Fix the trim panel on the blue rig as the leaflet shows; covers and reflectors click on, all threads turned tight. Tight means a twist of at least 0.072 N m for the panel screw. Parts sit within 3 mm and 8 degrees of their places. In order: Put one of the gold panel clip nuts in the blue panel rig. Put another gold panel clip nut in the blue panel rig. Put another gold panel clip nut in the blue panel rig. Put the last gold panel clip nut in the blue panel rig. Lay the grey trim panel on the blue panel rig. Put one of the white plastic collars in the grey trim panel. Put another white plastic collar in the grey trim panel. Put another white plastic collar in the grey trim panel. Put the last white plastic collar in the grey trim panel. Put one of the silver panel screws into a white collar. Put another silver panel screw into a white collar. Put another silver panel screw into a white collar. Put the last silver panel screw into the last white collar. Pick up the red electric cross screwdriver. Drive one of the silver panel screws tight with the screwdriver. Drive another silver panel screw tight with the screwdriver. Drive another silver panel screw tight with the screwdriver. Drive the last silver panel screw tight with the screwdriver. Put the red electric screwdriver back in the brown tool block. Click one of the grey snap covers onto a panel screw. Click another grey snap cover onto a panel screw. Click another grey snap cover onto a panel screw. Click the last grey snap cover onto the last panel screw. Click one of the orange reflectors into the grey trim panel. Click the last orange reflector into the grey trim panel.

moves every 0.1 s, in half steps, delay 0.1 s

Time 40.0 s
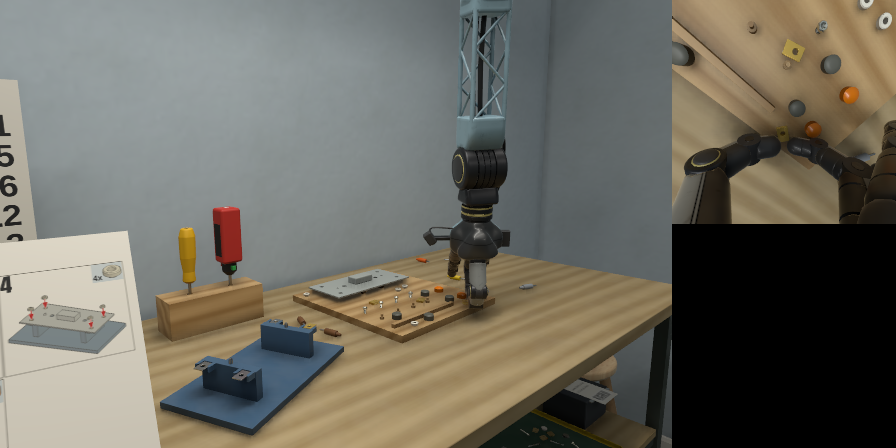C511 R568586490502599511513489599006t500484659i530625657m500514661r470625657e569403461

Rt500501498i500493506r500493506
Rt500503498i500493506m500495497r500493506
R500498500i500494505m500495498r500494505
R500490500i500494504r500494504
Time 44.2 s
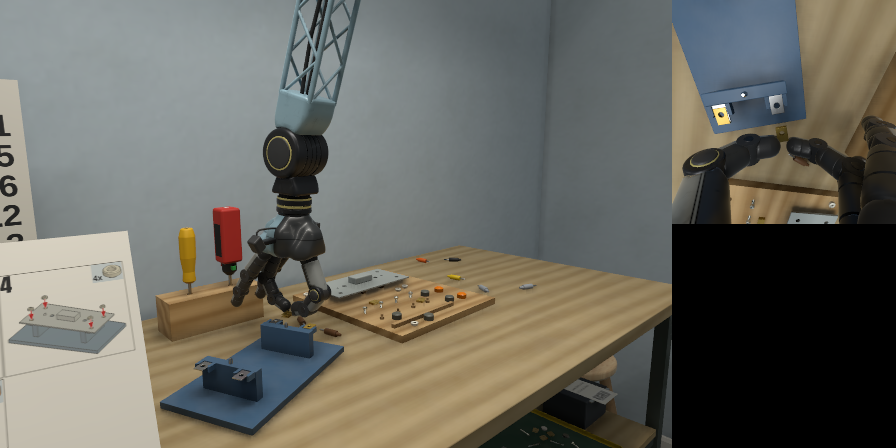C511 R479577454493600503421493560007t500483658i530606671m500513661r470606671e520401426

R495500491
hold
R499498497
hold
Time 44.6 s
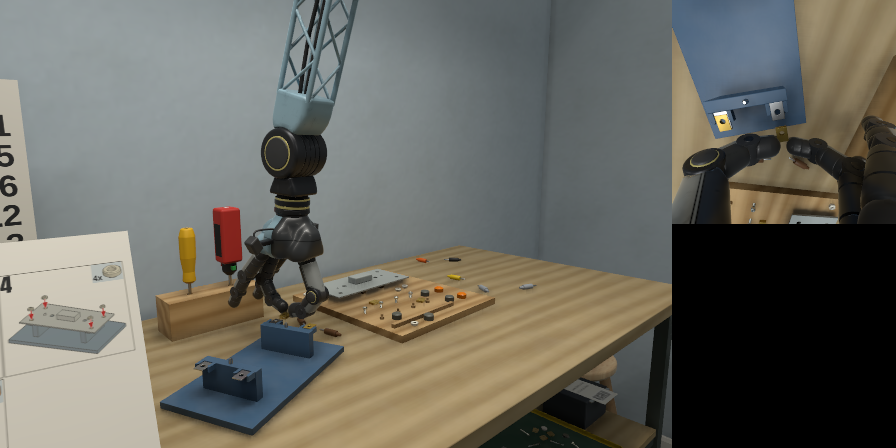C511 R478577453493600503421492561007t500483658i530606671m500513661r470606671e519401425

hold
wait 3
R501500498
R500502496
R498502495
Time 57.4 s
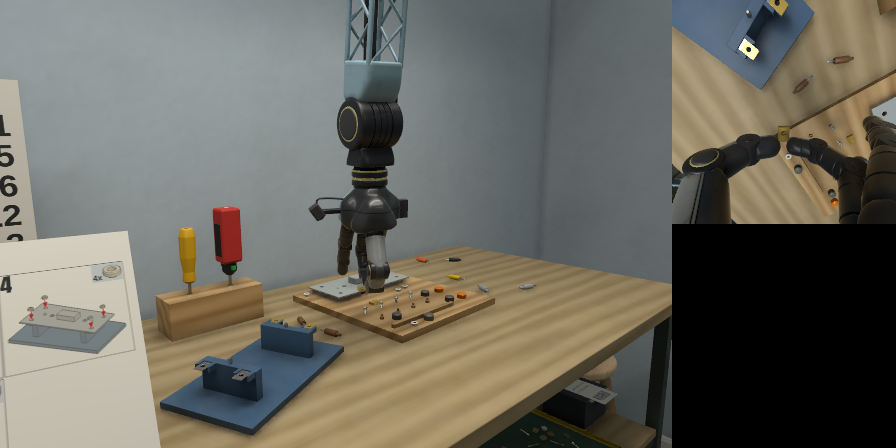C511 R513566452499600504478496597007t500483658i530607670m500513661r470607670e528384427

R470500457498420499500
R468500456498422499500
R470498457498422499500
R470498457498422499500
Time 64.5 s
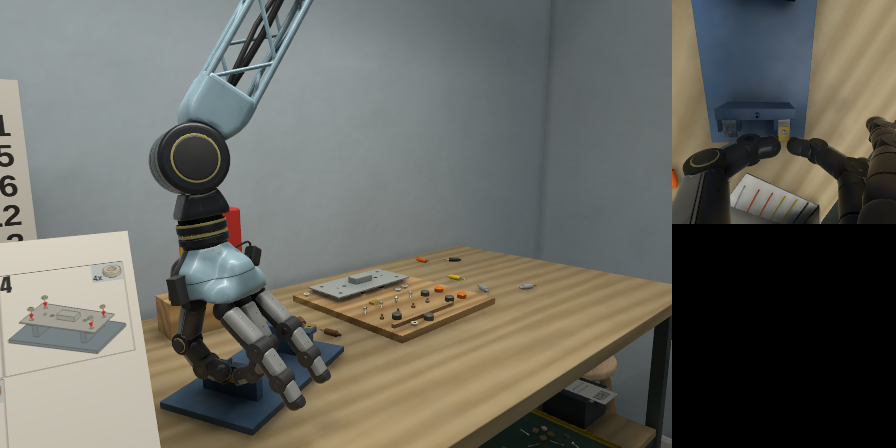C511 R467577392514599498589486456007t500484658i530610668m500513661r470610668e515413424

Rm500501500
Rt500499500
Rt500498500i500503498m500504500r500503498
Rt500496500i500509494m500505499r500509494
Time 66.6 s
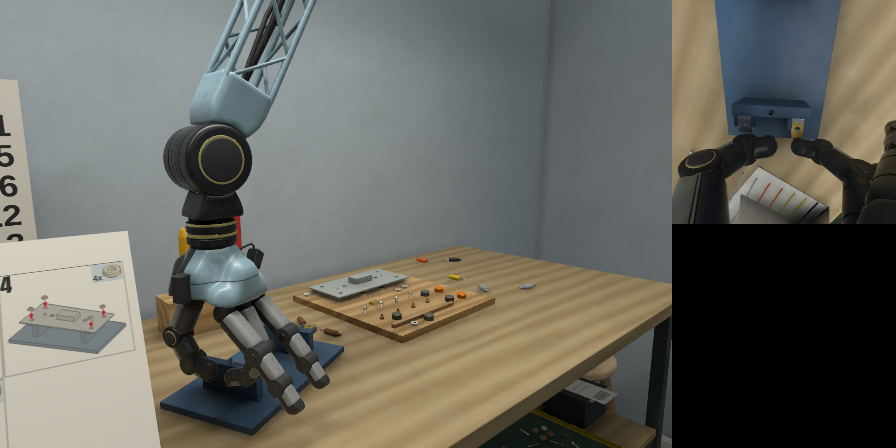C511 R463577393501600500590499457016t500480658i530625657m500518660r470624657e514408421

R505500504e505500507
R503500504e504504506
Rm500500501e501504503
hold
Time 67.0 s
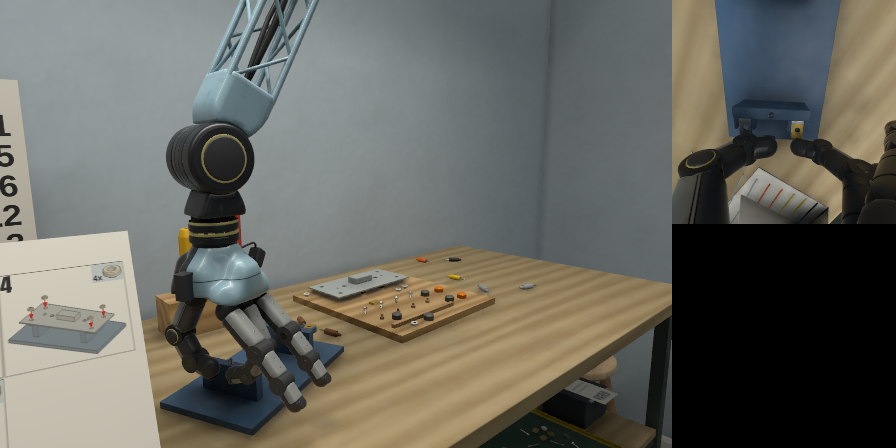C511 R463577394500600500590500457015t500480658i530625657m500518659r470624657e515408422

hold
R500482496t500497500m500504501
R498460495500502500500m500505501
R511446519500516500500t500497500m500504500
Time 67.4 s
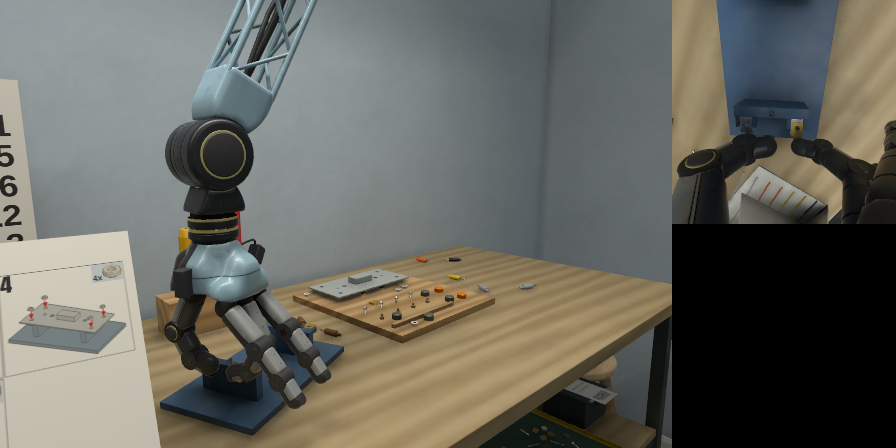C511 R463574394500600500590500457018t500478658i530625657m500520660r470624657e515407422

R530448554498534499500m500501499
R547466587499554497500
R556486605497568496500e554476550
R556498605496576498500e555488553
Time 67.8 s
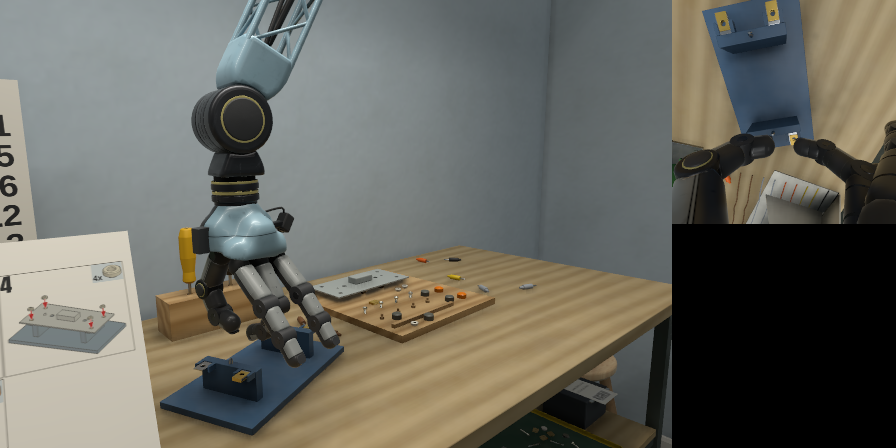C511 R470566406501600500574499433022t500477658i530625657m500522660r470624657e521397426

R554500601496580498500e554492550
R551500593498580499500e545490539
R546500589498580499500e543494536
R546500584498580499500e541490531
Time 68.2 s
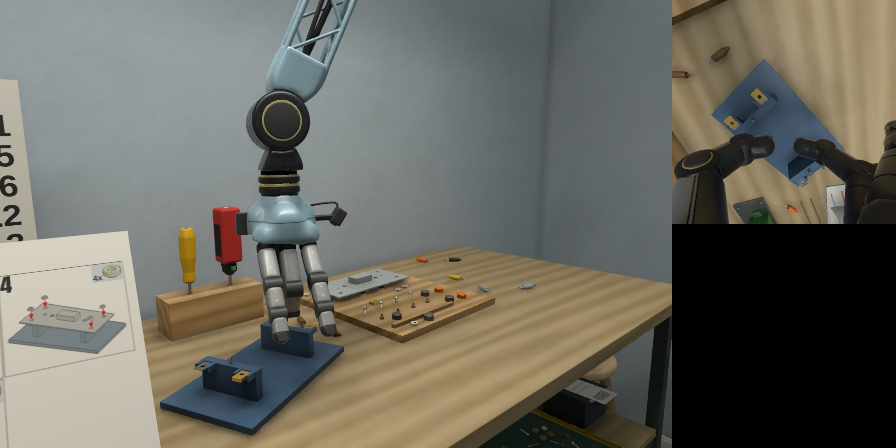C511 R481566426501600497525497403022t500477658i530625657m500522660r470624657e532394436

R544498583496580498500e540490528
R545498582496578498500e540494528
R543500581497578501500e540494528
R544502579499580502500e537494524
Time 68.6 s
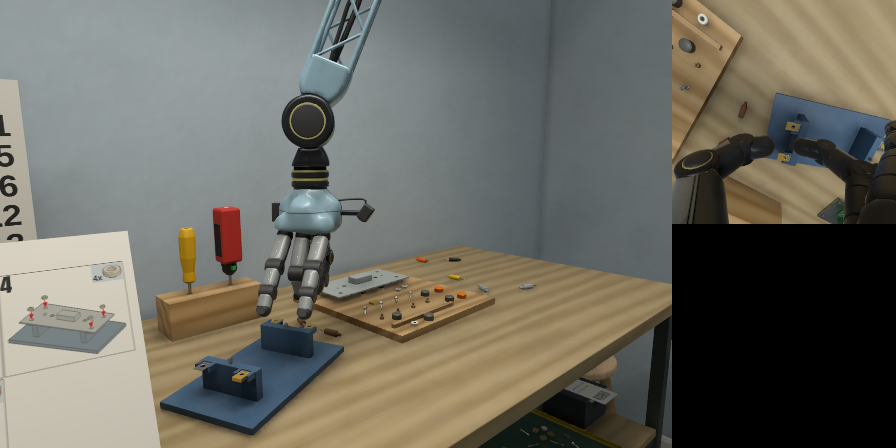C511 R490565443499600495468495406022t500477658i530625657m500522660r470624657e541392442

R544500579499580502500e537496524
R544500579499580502500e536496522
R545498582498578504500e534496521
R548500585498578504500
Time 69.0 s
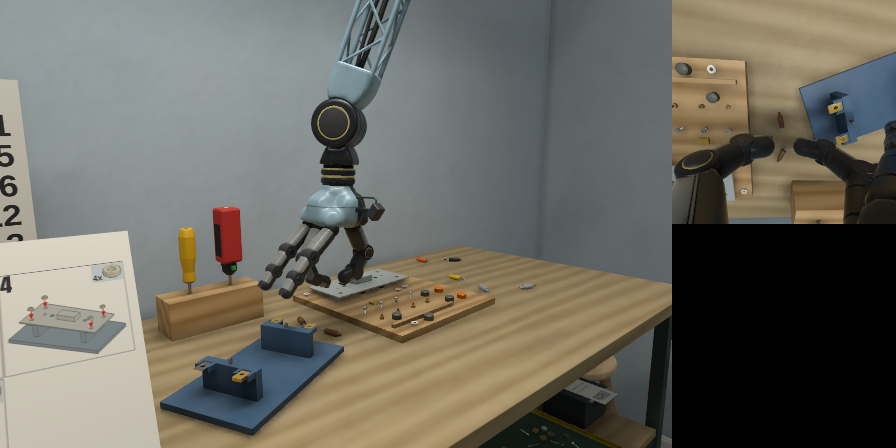C511 R499566460495600496420493440022t500477658i530625657m500522660r470624657e549392447

R549500588499580502500
R552500591499580502500
R553502594501578503500
R554514597501572503500
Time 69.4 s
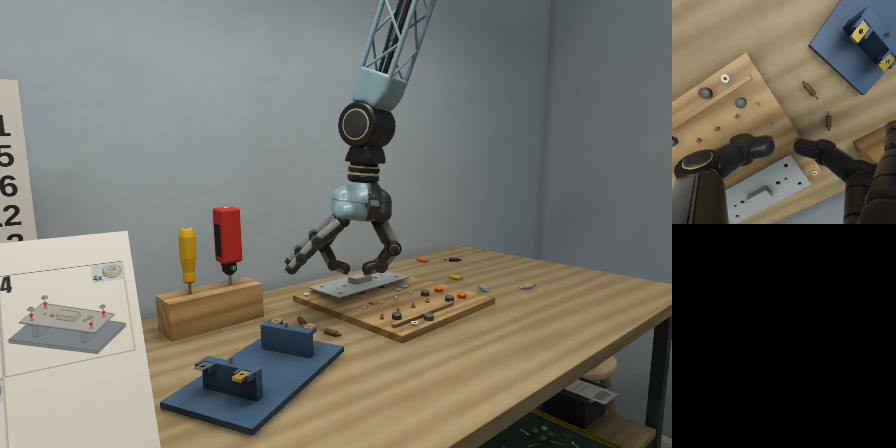C511 R510566478491600499401491494022t500477658i530625657m500522660r470624657e556392451

R549530588501564503500
R533552560501550503500
R515564529502534501500
R505560507502518501500
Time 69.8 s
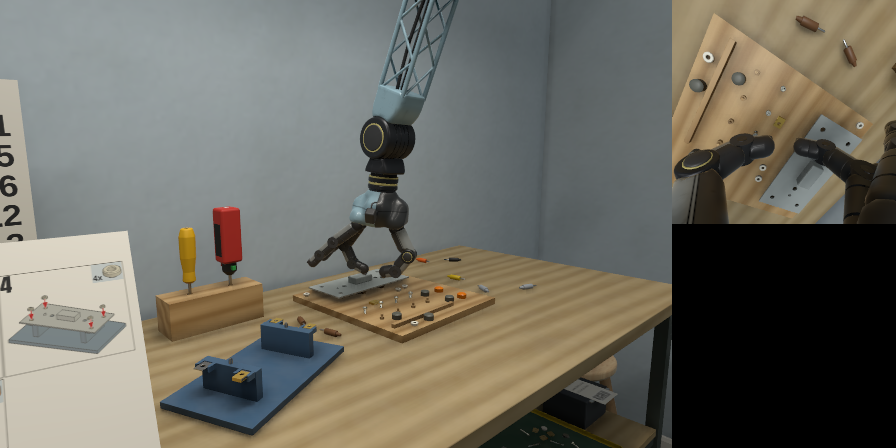C511 R518574494490599503407490536022t500477658i530625657m500522660r470624657e561398456

R500544500
R501524498
hold
hold
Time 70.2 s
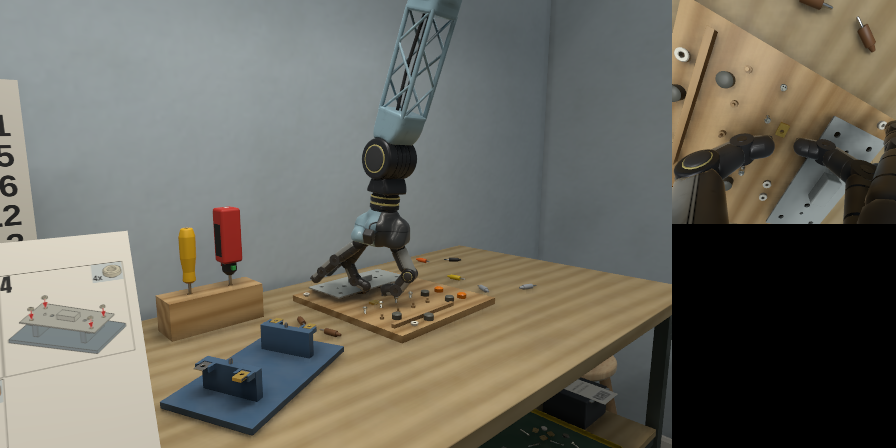C511 R519581494490599504409489541022t500477658i530625657m500522660r470624657e559407457

hold
hold
R498508495
R497514492
R499520493
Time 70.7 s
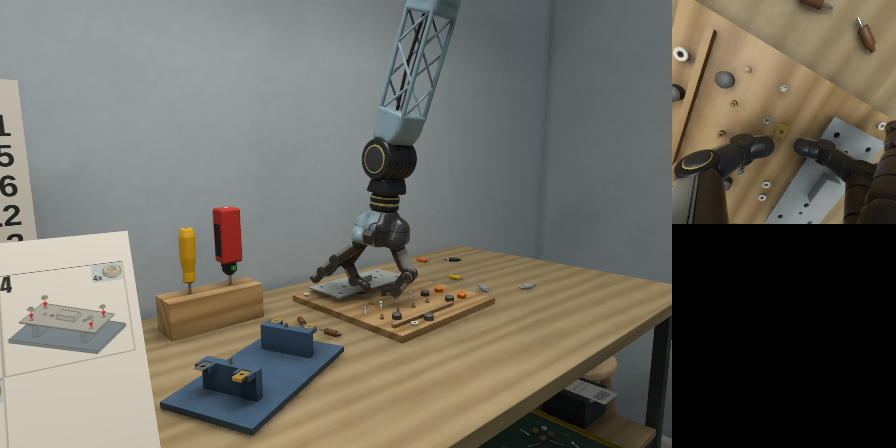C511 R518582494490599504409489540022t500477658i530625657m500522660r470624657e558407457

R499520497
R500518500
R500510500
hold
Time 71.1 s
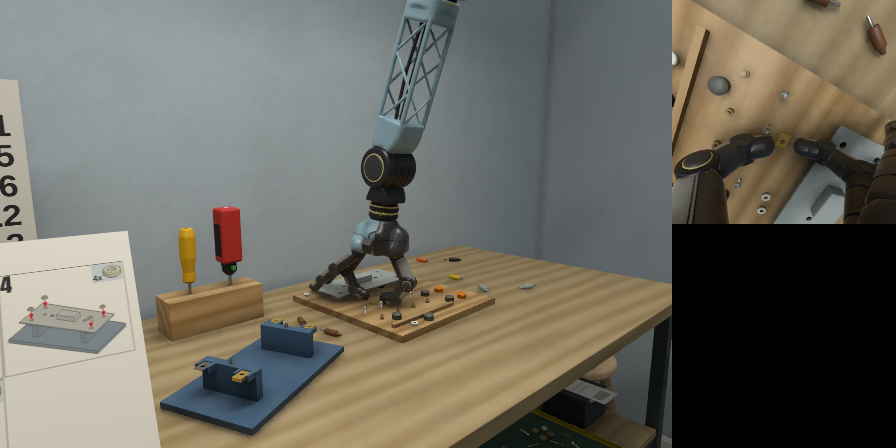C511 R518586493490599504409489540022t500477658i530625657m500522660r470624657e557411457

R500504500
R500504500t500499501
hold
Rt500501501m500499500
Rt500504501m500495500
hold
Rt500504501m500495500
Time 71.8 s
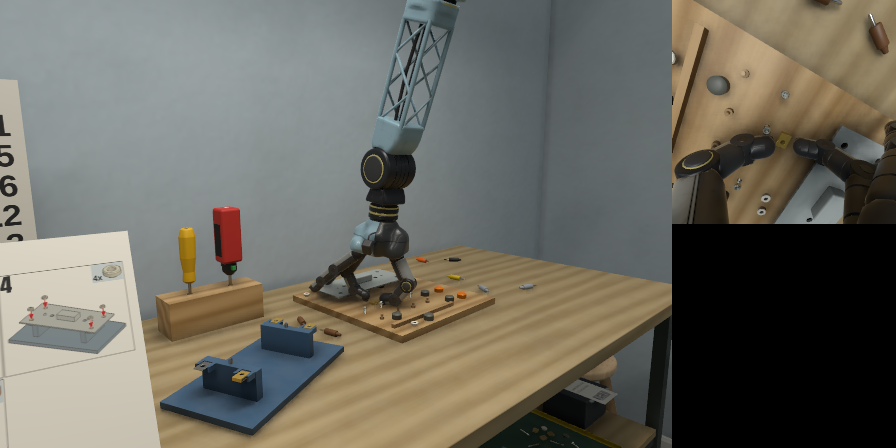C511 R518586493490599504409490540019t500478657i530625657m500520660r470624657e557411457

Rm500495500
Rt500502501m500495500
Rt500503501m500495500
Rm500495500
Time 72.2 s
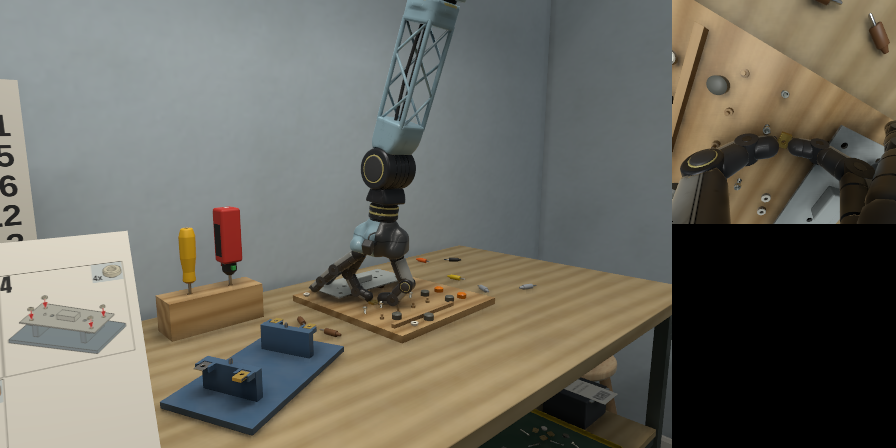C511 R518586493490599504409489540009t500482657i530625657m500514660r470624657e557411457

Rt500500499i500498502m500498499r500499501
Ri500495505m500498498r500495505
R501504498i500493506r500493506
R501500498i500493506r500492506
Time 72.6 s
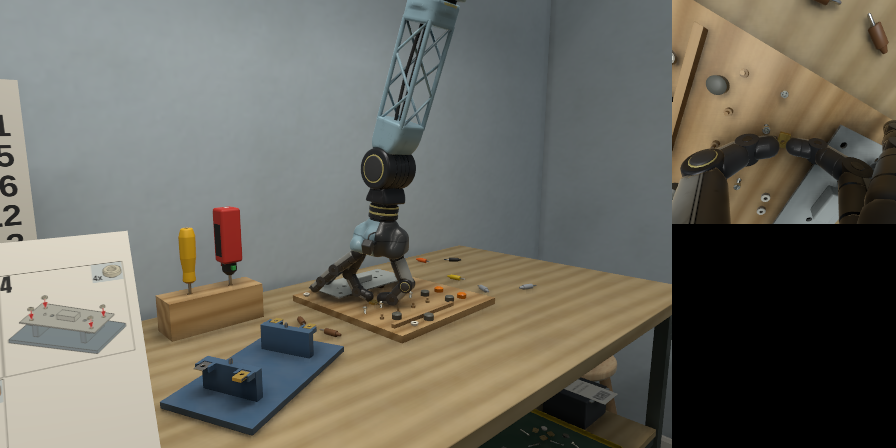C511 R518586493490599504409489540008t500482657i530623658m500513660r470623658e557411457

R501494498t500501500i500495504m500498500r500495504
R501480498i500495504r500494504
R500466500500508500500m500498500r500493505
R499456502500536500500t500502500r500495503
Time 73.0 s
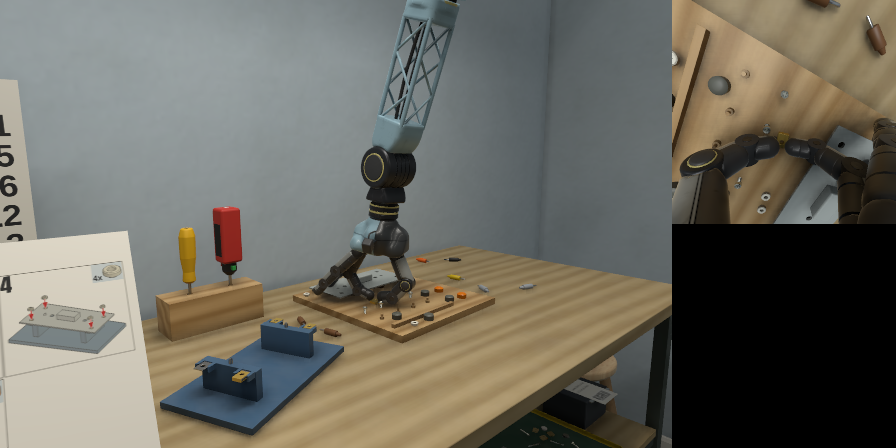C511 R518585493490599504409489540005t500482657i530616664m500511659r470615665e557410457

R502458501500564500500r500497502
R504466506500580500500m500498499
R511478514501584498500
R516488519501584498500
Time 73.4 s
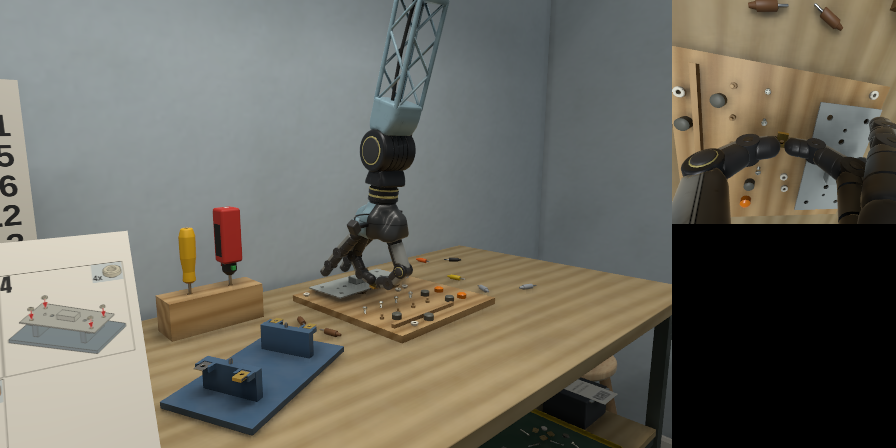C511 R519577494492599508431489572004t500483657i530613666m500511659r470610668e551401452

R516494519500582500500
R515500520500582500500
R516506519501582498500
R510516516501582498500
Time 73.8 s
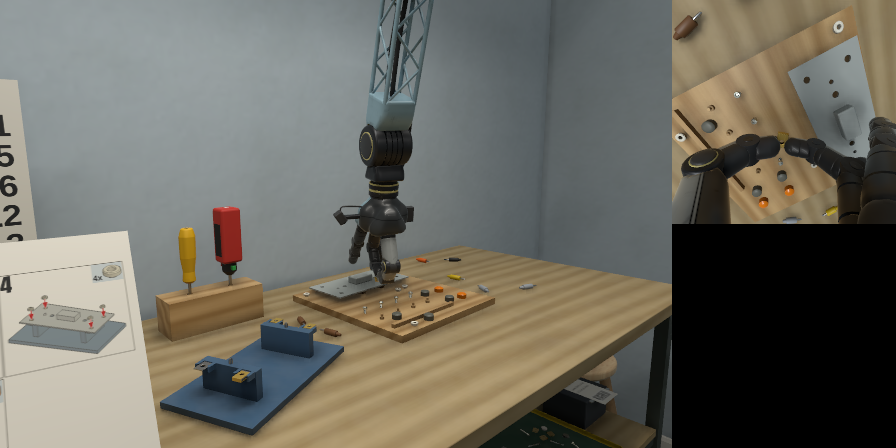C511 R522575498498599510485489598004t500483657i530613666m500511659r470610668e541401445

R506522512501582498500
R504532506500582500500
R501538503502576501500
R502540501503548499500
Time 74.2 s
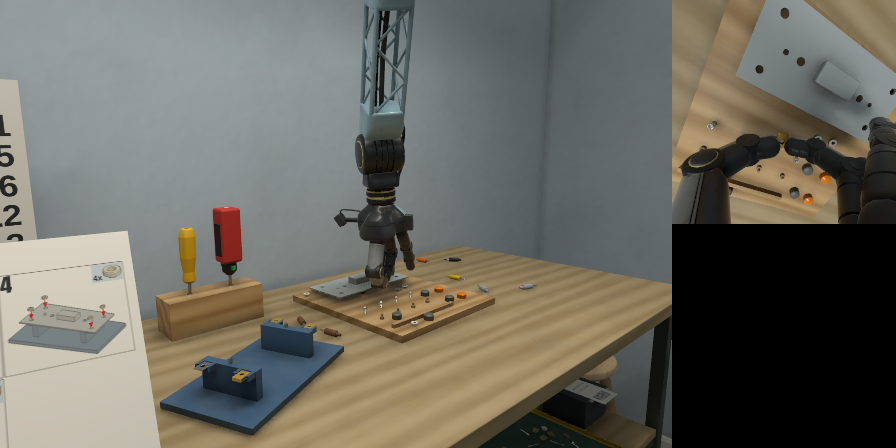C511 R524579500505599509544490589004t500483657i530613666m500511659r470610668e530409439

R500536500
R500520500
R500508500500500500500
hold
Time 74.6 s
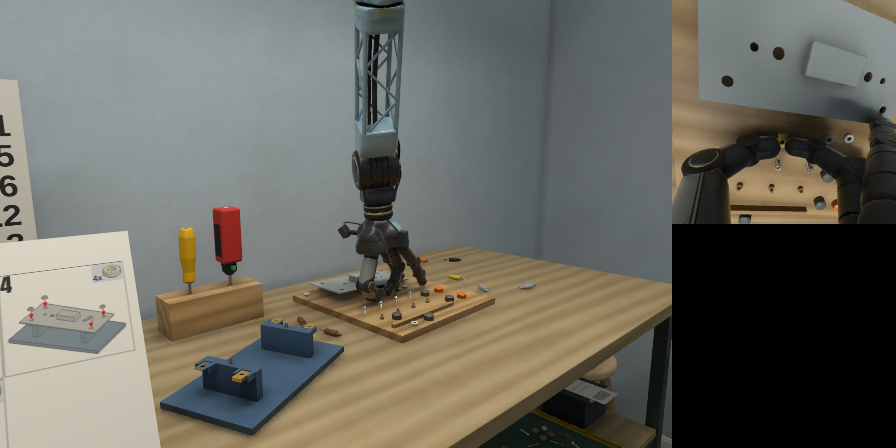C511 R524586501508599509562488578004t500484656i530614666m500511660r470610668e526417436

hold
R500500500500500500500
hold
hold
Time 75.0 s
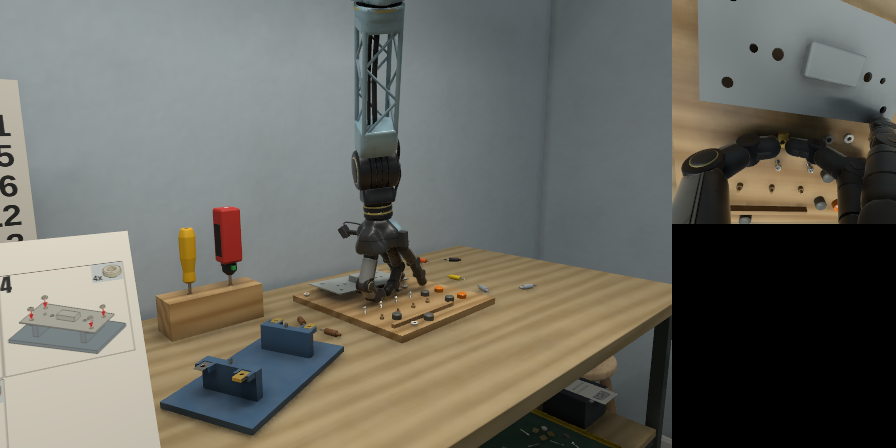C511 R524586501508599509563488577004t500484656i530614666m500511660r470610668e526418436

hold
R500500500
hold
hold
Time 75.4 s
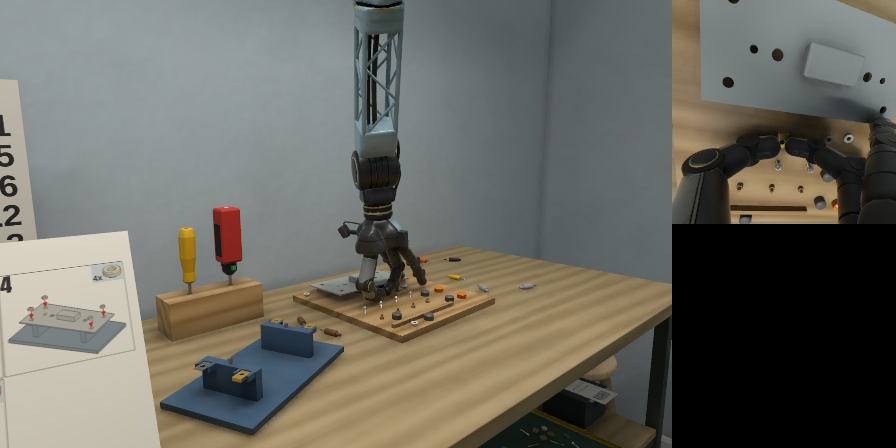C511 R524586501508599509563488577004t500484657i530614666m500511659r470610668e526417436

hold
Ri500501499m500497499
Ri500500499m500499499
Rt500499500i500499500m500501500
Ri500498501
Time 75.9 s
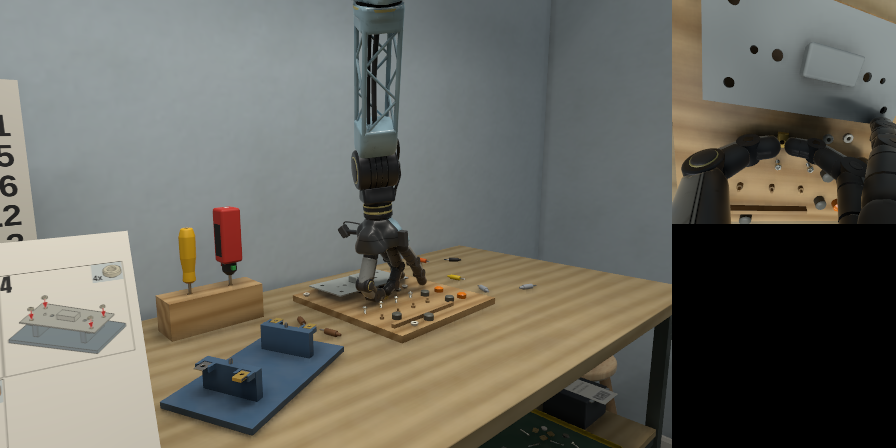C511 R524586501508599509563488577004t500484657i530614666m500511660r470610668e526417436

Ri500503499
Rt500498500m500502500
Rt500498500i500501499m500502500
Rt500494500i500498501m500506500r500502499
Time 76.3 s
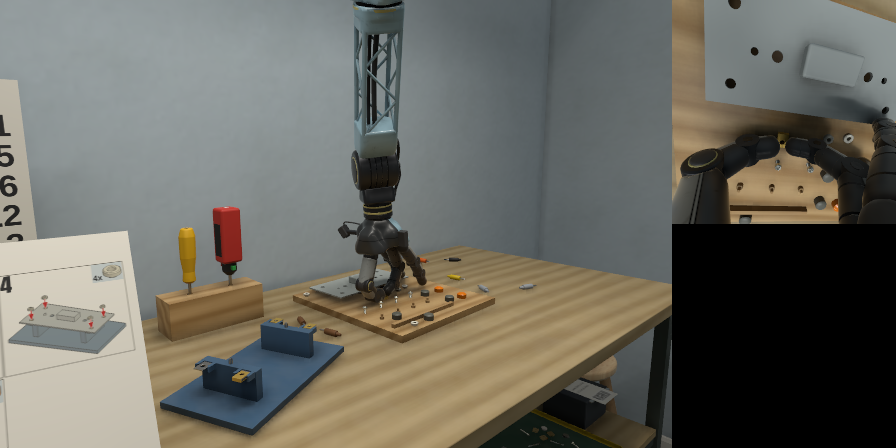C511 R524586501508599509563488577006t500483657i530617664m500512659r470610668e526418436

Rt500496500i500503498m500507500r500508494
Rt500497501i500504497r500511492
Ri500507494r500510492
Rr500507494
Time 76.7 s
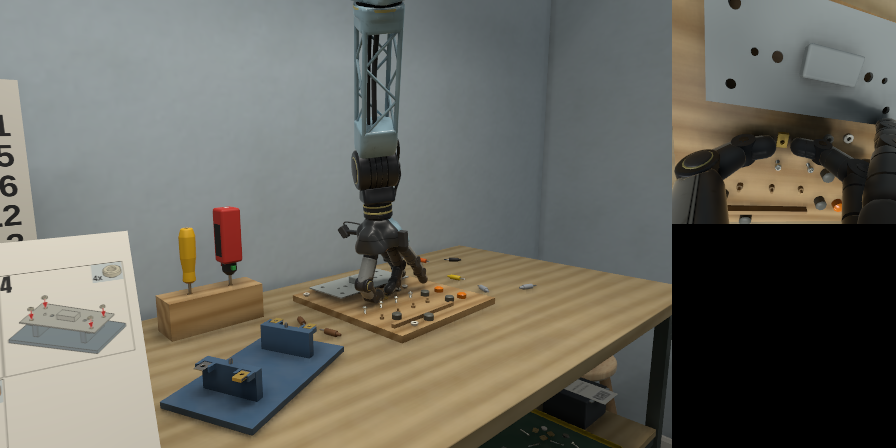C511 R524586501508599509563488577017t500478657i530620661m500519659r470617663e526418436

hold
R500486500r500503498
R501468498500498500500
R500456500500484500500
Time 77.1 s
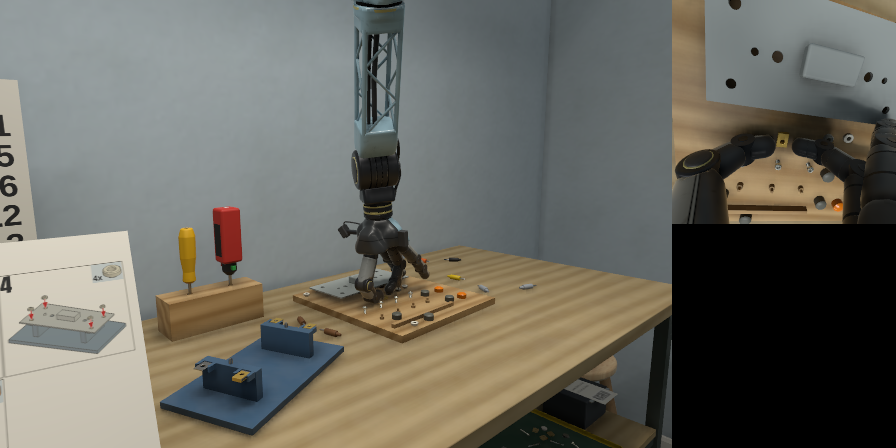C511 R524585501508599508563489577019t500478658i530619662m500520660r470624657e526417436

R503458499499464502500
R502470501497444501500
R502482501497430501500
R500488500496424500500
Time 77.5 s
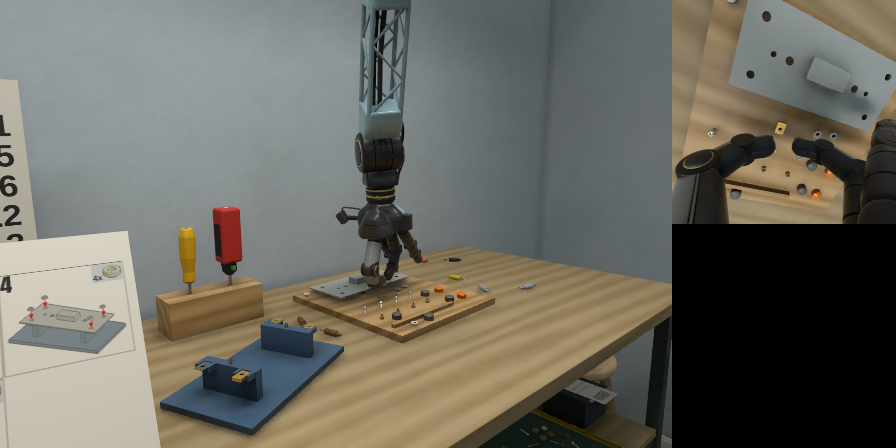C511 R524577501505599510543489590019t500477658i530620662m500520660r470625657e531407439

R499490502496422500500
R499492502496422500500
R499492502497422501500
R498492504497424501500
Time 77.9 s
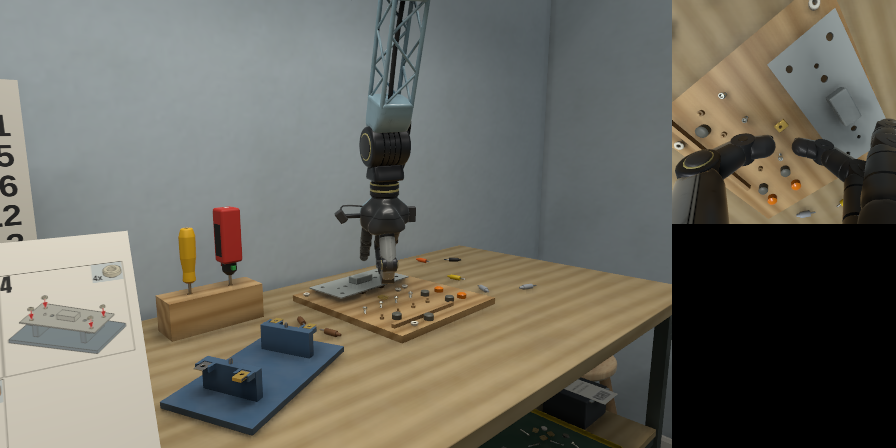C511 R524575501500600508488492599019t500477658i530620662m500520660r470625657e542403446

R498494504496424500500
R496498503496422498500
R494500504496422498500
R495502502496424498500
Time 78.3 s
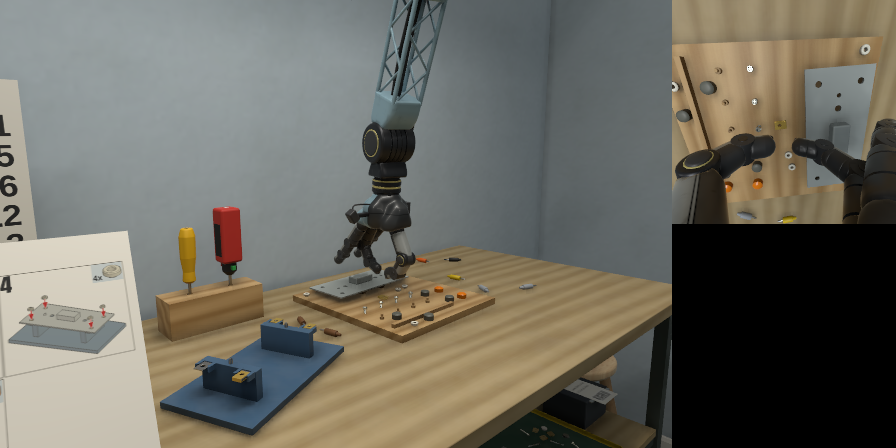C511 R523574501496600505436494577019t500477658i530620662m500520660r470625657e552402453

R496504503498424499500
R499508502499424497500
R497508501499424497500
R497508501499422497500
